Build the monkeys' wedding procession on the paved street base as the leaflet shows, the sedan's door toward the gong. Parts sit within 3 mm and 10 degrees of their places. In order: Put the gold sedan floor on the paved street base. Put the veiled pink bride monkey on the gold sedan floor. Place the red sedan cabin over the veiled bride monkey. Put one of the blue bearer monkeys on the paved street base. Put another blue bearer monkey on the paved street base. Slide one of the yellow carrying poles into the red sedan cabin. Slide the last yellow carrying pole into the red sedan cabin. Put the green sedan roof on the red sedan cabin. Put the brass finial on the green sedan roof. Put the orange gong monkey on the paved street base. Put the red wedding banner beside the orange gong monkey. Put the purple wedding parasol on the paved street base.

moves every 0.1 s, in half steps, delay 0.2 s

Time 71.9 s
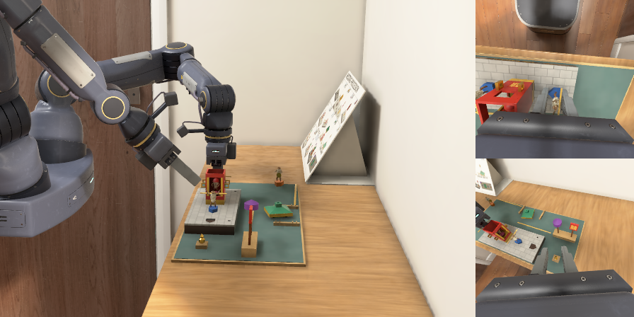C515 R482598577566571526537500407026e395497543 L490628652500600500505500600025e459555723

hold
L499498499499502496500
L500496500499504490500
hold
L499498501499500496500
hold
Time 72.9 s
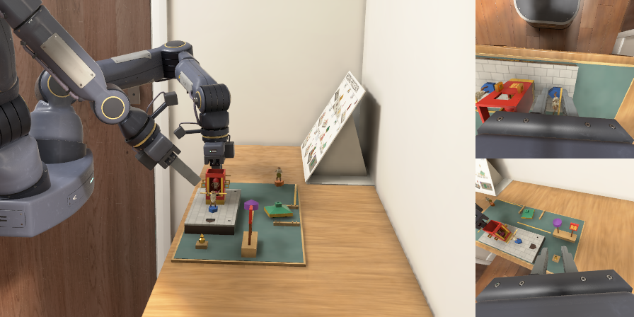C515 R482598577566571526537500407026e395497543 L491628652506600499507501600025e458554724

L497502500
L499502501
hold
hold
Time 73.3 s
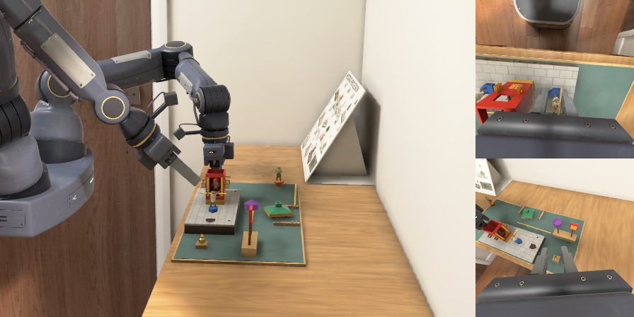C515 R482598577566571526537500407026e395497543 L490629652506600499507501600025e458554724

L499498499500500500509
hold
L499500501
hold
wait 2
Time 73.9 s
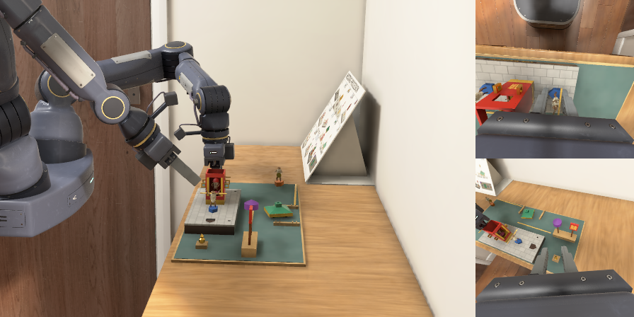C515 R482598577566571526537500407026e395497543 L491629652505600499507501600034e458555724

L497498500
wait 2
L497474500
L496446501500500500497
L496426501501496501500
L493422501501490507500
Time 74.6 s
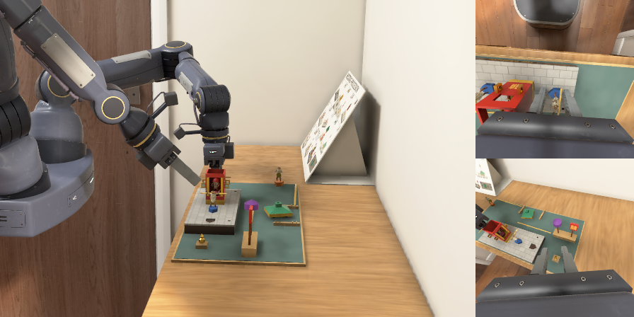C515 R482598577566571526537500407026e395497543 L490625652505600499507501600034e457551724

L492434500500482511497e496474493
L493450501498474516500e500488492
L506466503498470518497e506498489
L517476503498468518500
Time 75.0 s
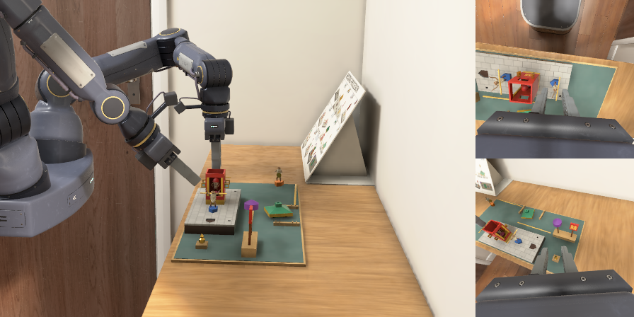C515 R481598577566571526537500407026e395497543 L489610652499600499496501600028e456545723

L521488505498468518497
L523494503497470517500
L524494502494470517497
L524496502494470517500
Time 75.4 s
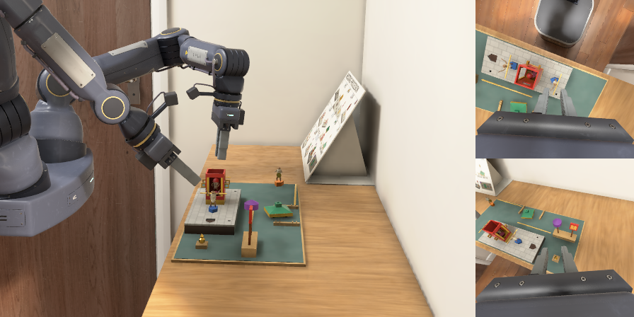C515 R482598577566571526537500407026e396497543 L493606653486599496472500596022e458546720

L524498502493470515496
L523498501491470514500
L524498502490468515500
L524498502490470515500
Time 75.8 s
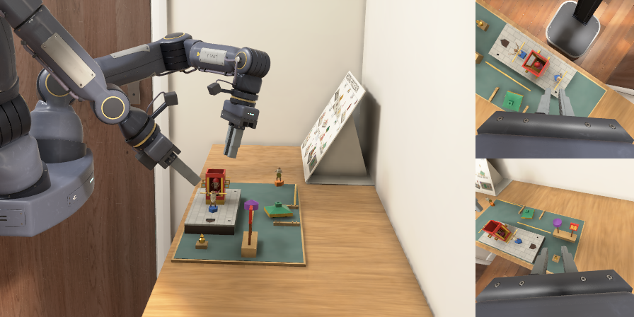C515 R482598577566571526537500407026e395497543 L499605653475596486451500587015e460549718

L523500501488470514500
L524500499490470513500
L524502499488470511500
L523506498486470511500
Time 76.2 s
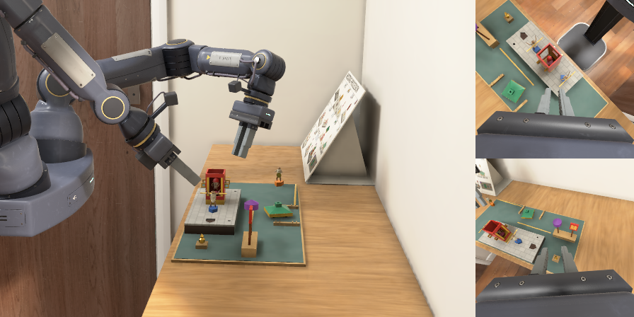C515 R482598577566571526537500407026e395497543 L504605653469591472432500574015e461554718

L521510499486468511500
L521514499486470511500
L518516499484470510500
L514520495483468508500
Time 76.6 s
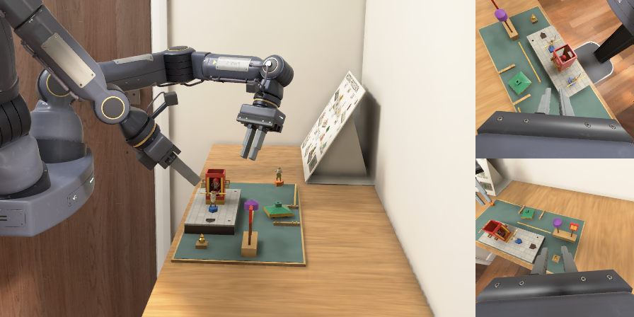C515 R482598577566571526537500407026e395497543 L510607653470585456417499556015e461559720

L510524496483468505500
L506528494483470505500
L502530493483470505500
L502530490483470505500
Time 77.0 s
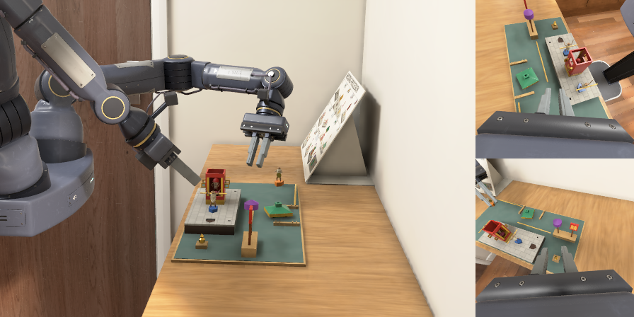C515 R482598577566571526537500407026e395497543 L513612652477576440406500535015e458566727

L503532486482470504500
L503534480483472502500
L499536473489480500500
L498536469
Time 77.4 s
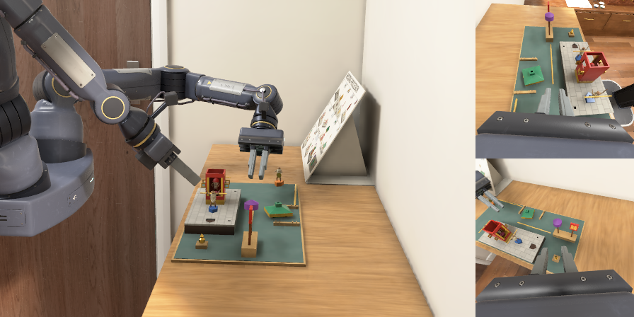C515 R482598577566571526537500407026e395497543 L514620649490567426401499513015e453575734

L496522479499498499500
L497508491
hold
L499498501500500500500
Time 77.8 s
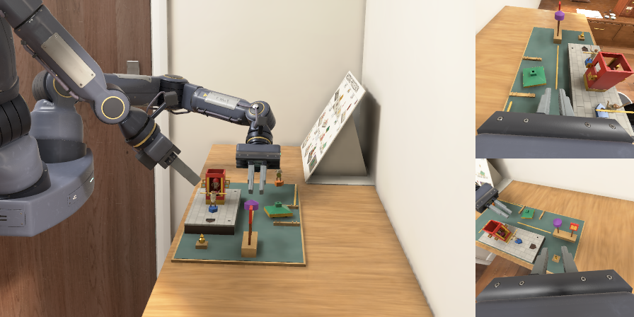C515 R482598577566571526537500407026e396497543 L514626644495564423400500506015e453579734

hold
hold
L499508487
L496516476
L495520472
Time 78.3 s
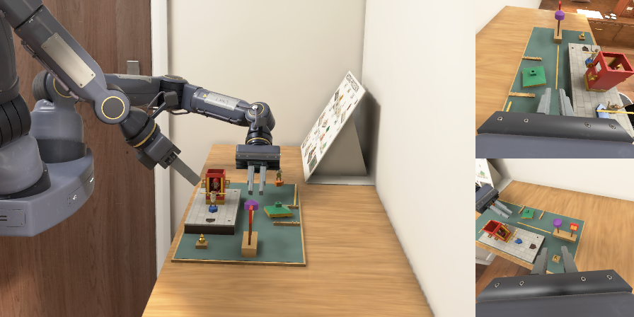C515 R482598577566571526537500407026e396497543 L514626644495564423400500506015e453579733

L496518476
L498516480
L498512483
L497510486
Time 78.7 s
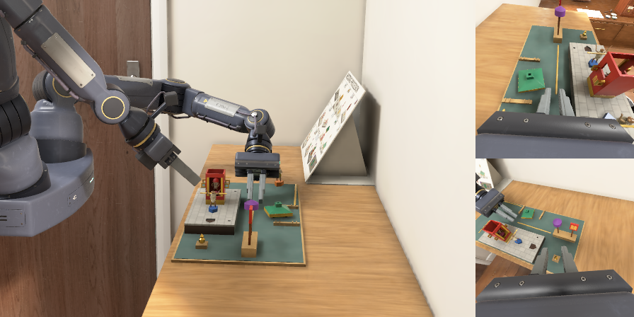C515 R482598577566571526537500407026e395497543 L514631638495564423400500506015e455582730

L497508489
L497504494
hold
hold
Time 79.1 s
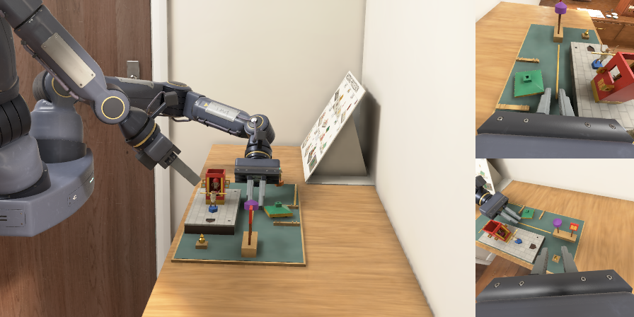C515 R482598577566571526537500407026e395497543 L513633635495564423400500506015e456583728

L500498500500498500495
hold
hold
hold
L497498500500500500497
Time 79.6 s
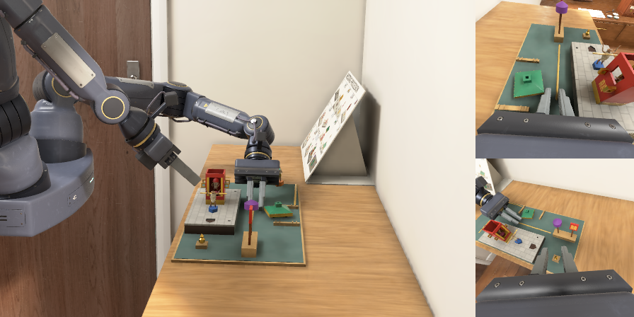C515 R482598577566571526537500407026e395497543 L513633635495564423400499506010e456583728

hold
L499498501501500499497
hold
hold
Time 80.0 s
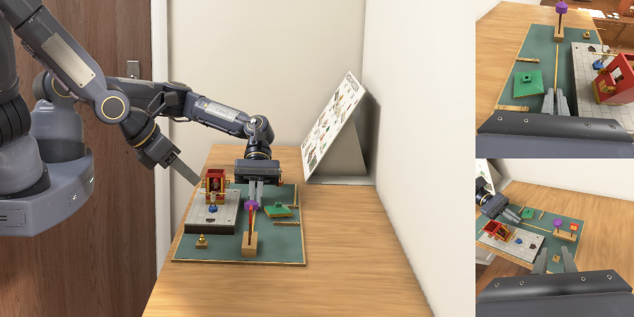C515 R482598577566571526537500407026e396497543 L513633635495564423400500506004e456583728

L497500500500500500505
hold
hold
hold
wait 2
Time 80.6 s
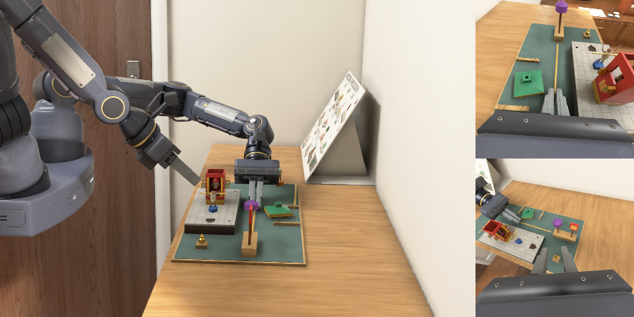C515 R482598577566571526537500407026e396497543 L513633635496564424400500506004e456583728

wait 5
L499478501
L499450501
L497422500
L496412504
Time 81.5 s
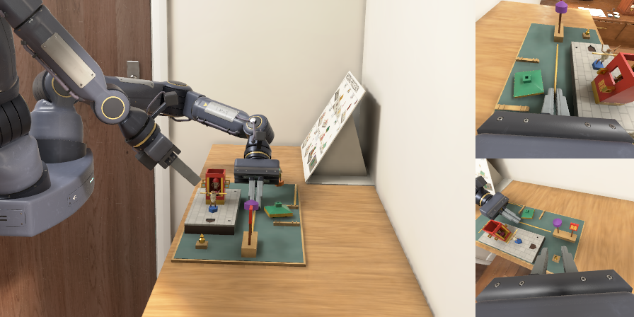C515 R482598577566571526537500407026e396497543 L513630635496564424400500505004e456580729

L489426538
L480450575
L474470597497500500500
L471484603
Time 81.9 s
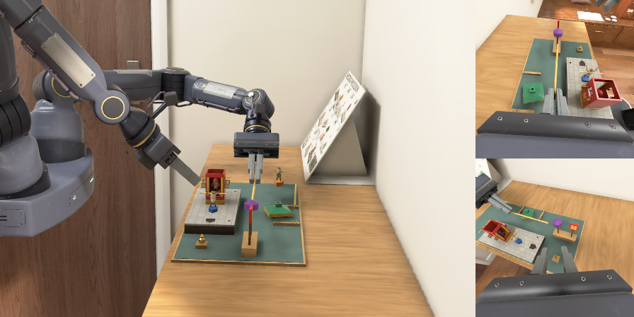C515 R482598577566571526537500407026e396497543 L512614641496565424400500505004e452571736

L472492604
L472492604
L471496603
L472500598
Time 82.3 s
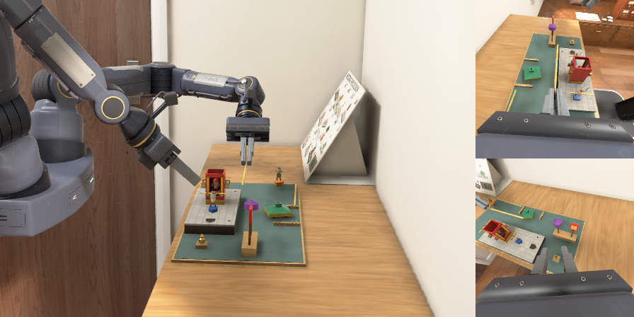C515 R482598577566571526537500407026e396497543 L506610663496564423400500505004e440570749

L473506584
L476514567
L484522538500500500500
L490528513
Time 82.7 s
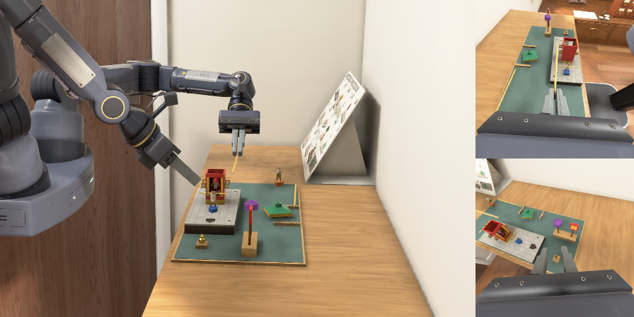C515 R481598577566571526537500407026e396497543 L501611683496564423400500505004e429571757

L494520500
hold
hold
hold
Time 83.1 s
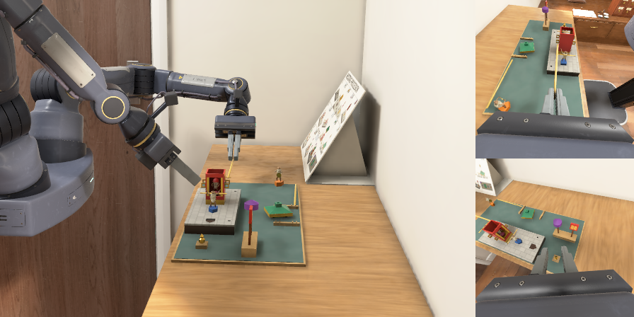C515 R482598577566571526537500407026e396497543 L499616687496564423400500505004e428574758

hold
hold
L499500499
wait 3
R504500527500490500505
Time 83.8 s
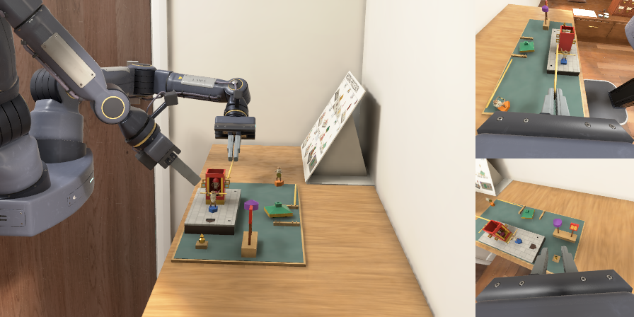C515 R482598577566571526537500407026e396497543 L499616687496564423400500505004e428574758

R509502555500478500500
R510504568500468500500
R508506572500464500500
R507504565500464500500
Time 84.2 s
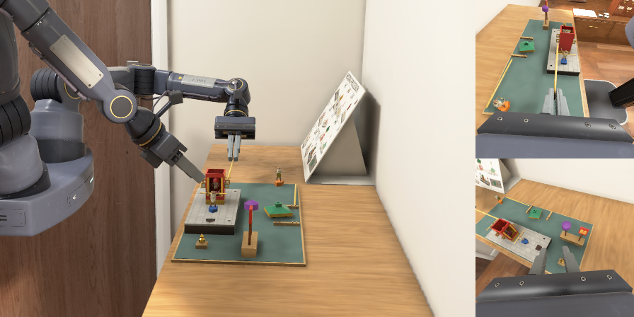C515 R483599588561571536551500414031e400501539 L499616687496564423400500505004e428574758

R507502565500462500500
R507502560501462499500
R504502560501462499500
R503502558501462499500e549578464
